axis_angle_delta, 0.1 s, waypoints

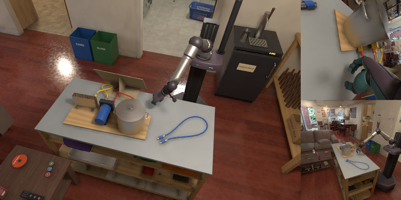R 575 -292 84, -38 -9 -92, 63 -76 -19, 30, tips 15 24 125, 23 69 125, 6 69 125, -10 40 66, -21 39 60. Base. Camera 1651 -125 1325, -65 -14 -75, -26 97 4

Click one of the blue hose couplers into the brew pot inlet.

position: 2.8 2.2 -0.2; rotation: 0.07 -0.57 -0.82 15.9; gripper: 3.0; thumb: 0.0 0.0 0.0; index: 0.0 0.0 0.0; ring: 0.0 0.0 0.0; little: 0.0 0.0 0.0
base: 0.0 0.0 0.0
